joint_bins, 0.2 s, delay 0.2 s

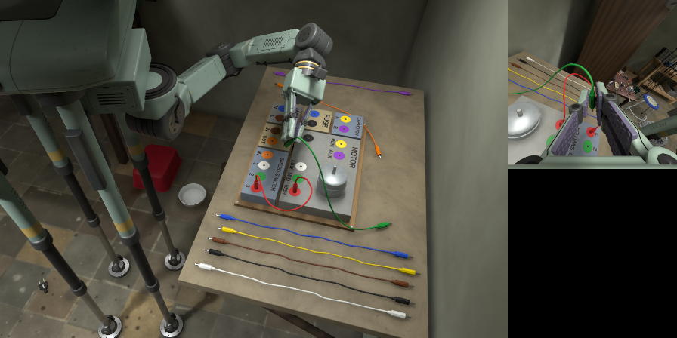R joints -66 78 62 120 34 77 21, 543 -124 228, -31 -87 -39, -90 12 43, 11. Torso joints 604. Base. Camera 405 -749 845, 5 65 -76, 100 -8 0

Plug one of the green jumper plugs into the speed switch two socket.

106 92 143 138 140 145 169 0 129 128 128 128
